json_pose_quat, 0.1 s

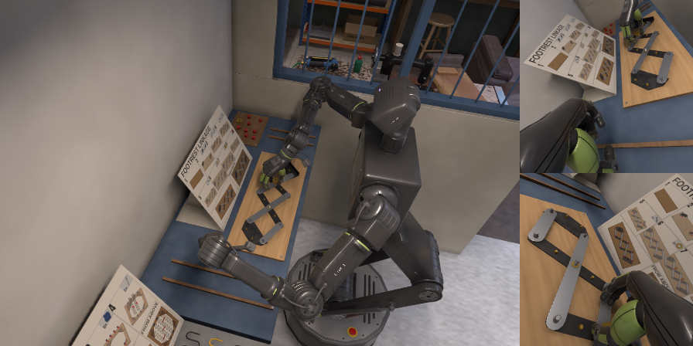R 389 -88 839, 0 0 -100, 80 60 0, 37, tips 16 20 125, 24 72 125, 6 71 125, -10 40 66, -22 39 60. L 490 339 920, 0 0 -100, -38 93 0, 18, tips 17 -24 106, 17 -70 108, 6 -43 74, -10 -40 66, -21 -39 60. Base. Camera 270 936 1950, 12 -69 -71, -98 -21 4
{"right": {"position": [0.389, -0.088, 0.839], "rotation": [0.001, -0.446, -0.895, 0.001], "gripper": 0.037, "thumb": [0.016, 0.020, 0.125], "index": [0.024, 0.072, 0.125], "middle": [0.006, 0.071, 0.125], "ring": [-0.010, 0.040, 0.066], "little": [-0.022, 0.039, 0.060]}, "left": {"position": [0.490, 0.339, 0.920], "rotation": [0.002, 0.192, -0.981, 0.000], "gripper": 0.018, "thumb": [0.017, -0.024, 0.106], "index": [0.017, -0.070, 0.108], "middle": [0.006, -0.043, 0.074], "ring": [-0.010, -0.040, 0.066], "little": [-0.021, -0.039, 0.060]}, "base": [0.000, 0.000, 0.000]}

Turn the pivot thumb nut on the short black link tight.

{"right": {"position": [0.404, -0.087, 0.839], "rotation": [0.002, -0.399, -0.917, 0.002], "gripper": 0.032, "thumb": [0.016, 0.024, 0.125], "index": [0.024, 0.071, 0.125], "little": [-0.021, 0.039, 0.060]}, "left": {"rotation": [0.002, 0.192, -0.981, -0.001], "thumb": [0.016, -0.023, 0.106], "index": [0.017, -0.071, 0.108], "ring": [-0.010, -0.040, 0.065]}}
